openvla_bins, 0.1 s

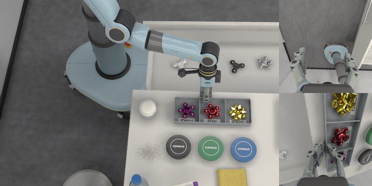R 252 19 1702, 6 67 74, -9 75 -66, 4. L 306 -682 1878, 9 45 89, -8 89 -45, 104. Camera 1705, -9 -45 -89

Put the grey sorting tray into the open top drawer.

128 126 123 128 128 128 0 128 128 128 128 128 128 255
